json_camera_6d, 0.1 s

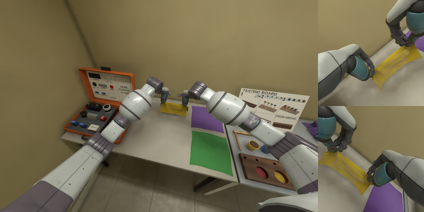R 205 -13 839, 0 70 71, 6 -71 70, 0, tips 24 51 152, 31 70 155, 6 70 154. L 37 -41 866, 0 71 71, -39 65 -65, 0, tips 25 -53 151, 30 -72 154, 6 -61 152. Base. Head -5 45. Camera 1524, 0 -71 -71
{"right": {"position": [0.205, -0.013, 0.839], "rotation": [-0.998, -0.037, 0.042, 0.056, -0.712, 0.700], "gripper": 0.000, "thumb": [0.024, 0.051, 0.152], "index": [0.031, 0.070, 0.155], "middle": [0.006, 0.070, 0.154]}, "left": {"position": [0.037, -0.041, 0.866], "rotation": [0.923, 0.276, -0.269, -0.386, 0.652, -0.653], "gripper": 0.000, "thumb": [0.025, -0.053, 0.151], "index": [0.030, -0.072, 0.154], "middle": [0.006, -0.061, 0.152]}, "base": [0.000, 0.000, 0.000], "head": [-0.089, 0.786]}

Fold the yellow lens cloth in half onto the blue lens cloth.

{"right": {"position": [0.191, -0.006, 0.826], "rotation": [-1.000, 0.013, -0.008, -0.014, -0.707, 0.707], "gripper": 0.000, "thumb": [0.024, 0.073, 0.143], "index": [0.029, 0.052, 0.148], "middle": [0.006, 0.061, 0.150]}, "left": {"position": [0.020, -0.026, 0.845], "rotation": [0.944, 0.236, -0.229, -0.329, 0.667, -0.669], "gripper": 0.000, "thumb": [0.025, -0.071, 0.143], "index": [0.029, -0.054, 0.147], "middle": [0.006, -0.057, 0.150]}, "base": [0.000, 0.000, 0.000], "head": [-0.089, 0.786]}
